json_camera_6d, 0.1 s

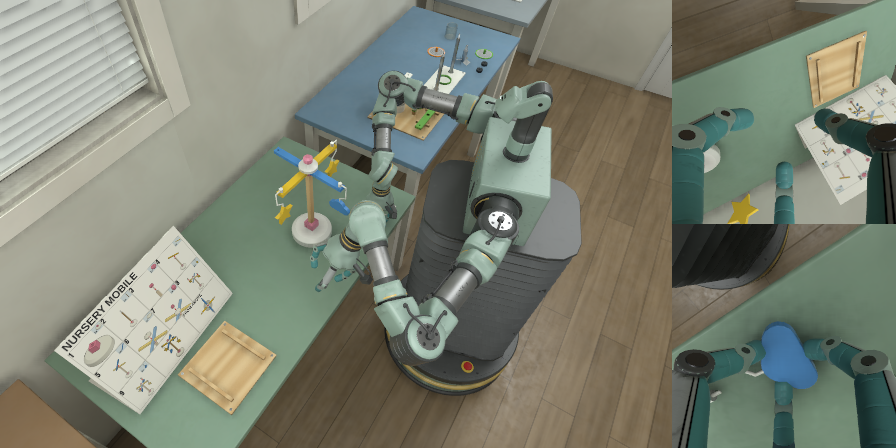R 148 -18 1643, 0 62 79, -100 -6 4, 37, tips 0 -26 145, 24 14 146, -23 13 145. L -29 134 1186, -42 61 67, -30 61 -74, 63, tips 0 40 147, 34 -20 147, -34 -19 147. Base. Camera 1298, 0 -62 -79
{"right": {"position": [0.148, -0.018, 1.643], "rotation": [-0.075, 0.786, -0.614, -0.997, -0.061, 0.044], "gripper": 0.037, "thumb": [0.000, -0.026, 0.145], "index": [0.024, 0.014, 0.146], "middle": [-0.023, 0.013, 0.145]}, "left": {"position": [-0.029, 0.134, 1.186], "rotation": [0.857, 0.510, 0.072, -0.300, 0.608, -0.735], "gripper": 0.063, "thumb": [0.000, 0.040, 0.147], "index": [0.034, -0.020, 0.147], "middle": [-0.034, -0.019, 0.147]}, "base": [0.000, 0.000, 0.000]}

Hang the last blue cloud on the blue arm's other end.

{"right": {"position": [0.148, -0.019, 1.642], "rotation": [-0.075, 0.786, -0.614, -0.997, -0.061, 0.044], "gripper": 0.022, "thumb": [0.000, -0.011, 0.139], "index": [0.003, 0.002, 0.135], "middle": [-0.003, 0.002, 0.136]}, "left": {"position": [-0.029, 0.134, 1.186], "rotation": [0.857, 0.510, 0.072, -0.300, 0.608, -0.735], "gripper": 0.063, "thumb": [0.000, 0.040, 0.147], "index": [0.034, -0.020, 0.147], "middle": [-0.035, -0.019, 0.146]}, "base": [0.000, 0.000, 0.000]}
